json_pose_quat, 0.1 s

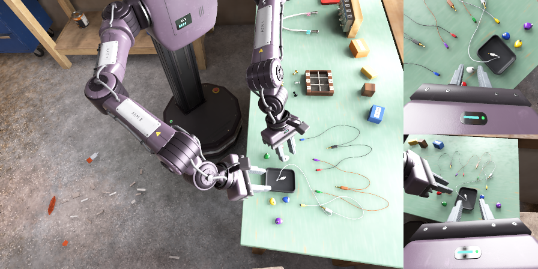R 722 -194 101, 36 67 -65, 88 -47 0, 40. L 692 -58 36, 44 -3 -90, -5 -100 0, 32. Camera 868 -389 783, -48 19 -86, 59 79 -15
{"right": {"position": [0.722, -0.194, 0.101], "rotation": [0.215, -0.779, -0.468, -0.358], "gripper": 0.040}, "left": {"position": [0.692, -0.058, 0.036], "rotation": [0.008, 0.974, -0.025, 0.227], "gripper": 0.032}}

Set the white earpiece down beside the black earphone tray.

{"right": {"position": [0.721, -0.194, 0.102]}, "left": {"position": [0.675, -0.051, 0.064], "rotation": [0.008, 0.974, -0.024, 0.227], "gripper": 0.050}}
